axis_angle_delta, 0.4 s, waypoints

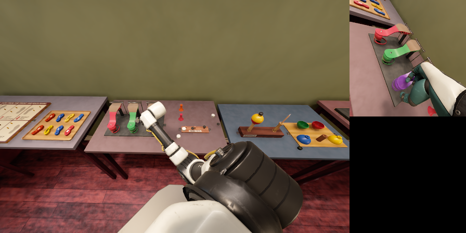R 524 -302 153, 1 0 -100, 99 -15 1, 18, tips 15 20 124, 16 64 124, 7 43 74, -10 40 66, -21 39 59. Base. Head -44 46. Camera 45 -65 758, 50 -48 -73, -69 -72 0

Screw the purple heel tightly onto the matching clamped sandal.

position: 1.5 -2.7 -0.2; rotation: -0.03 0.03 1.00 16.4; gripper: 2.2; thumb: 0.1 -0.1 0.0; index: -0.1 0.9 0.2; middle: 0.0 0.0 0.0; little: 0.0 0.0 0.0
base: 0.1 0.1 0.1
head: 0.1 0.0
